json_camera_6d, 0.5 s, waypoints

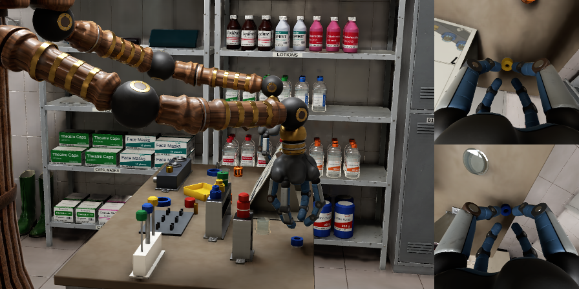R 209 195 1631, 7 97 22, 86 6 -51, 41, tips 0 -30 179, 30 0 179, 0 30 179, -30 0 179. L 224 66 2301, 8 98 17, -75 -5 66, 39, tips 0 29 179, 29 0 179, 0 -30 179, -29 0 179. Base. Camera 601, 1 -98 -21
{"right": {"position": [0.209, 0.195, 1.631], "rotation": [0.513, -0.224, 0.829, 0.856, 0.060, -0.514], "gripper": 0.041, "thumb": [0.000, -0.030, 0.179], "index": [0.030, 0.000, 0.179], "middle": [0.000, 0.030, 0.179], "ring": [-0.030, 0.000, 0.179]}, "left": {"position": [0.224, 0.066, 2.301], "rotation": [-0.657, 0.183, -0.731, -0.749, -0.050, 0.660], "gripper": 0.039, "thumb": [0.000, 0.029, 0.179], "index": [0.029, 0.000, 0.179], "middle": [0.000, -0.030, 0.179], "ring": [-0.029, 0.000, 0.179]}, "base": [0.000, 0.000, 0.000]}

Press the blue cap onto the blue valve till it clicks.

{"right": {"position": [0.213, 0.210, 1.630], "rotation": [0.513, -0.228, 0.828, 0.855, 0.048, -0.516], "gripper": 0.041, "thumb": [0.000, -0.030, 0.179], "index": [0.030, 0.000, 0.179], "middle": [-0.001, 0.030, 0.178], "ring": [-0.030, 0.000, 0.179]}, "left": {"position": [0.224, 0.066, 2.301], "rotation": [-0.656, 0.180, -0.733, -0.750, -0.049, 0.659], "gripper": 0.038, "thumb": [0.000, 0.029, 0.179], "index": [0.029, 0.000, 0.179], "middle": [0.000, -0.029, 0.179], "ring": [-0.030, 0.000, 0.179]}, "base": [0.000, -0.001, -0.001]}
